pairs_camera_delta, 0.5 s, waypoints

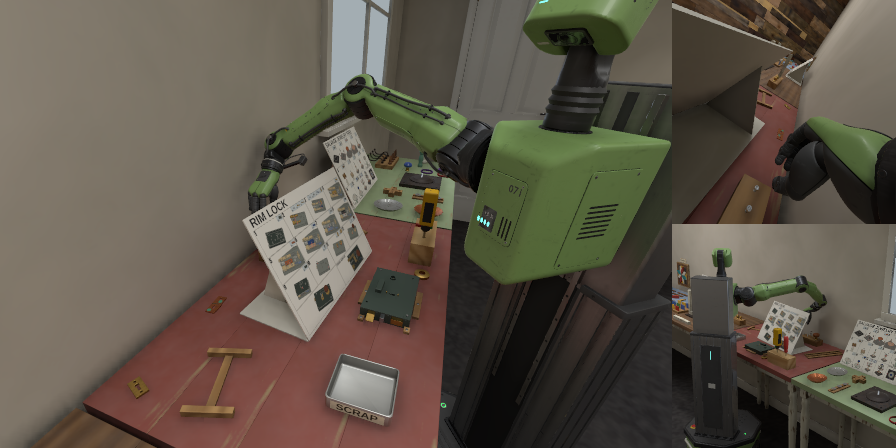R -201 -17 921, -2 93 36, -38 32 -87, 16, tips 15 32 124, 24 62 125, 7 62 125, -10 40 66. Base. Camera 550, 3 -89 -45

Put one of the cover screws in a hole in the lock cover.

position x=+14 y=+21 z=+37 rotation rx=+2.5 ry=-3.6 rz=+0.1 grip=+1 thumb thumb_x=+0 thumb_y=+0 thumb_z=+0 index index_x=+0 index_y=-1 index_z=-1 middle middle_x=+0 middle_y=+0 middle_z=+0 ring ring_x=+0 ring_y=+0 ring_z=+0 | base forward=+0 left=+0 turn_left=+0.0
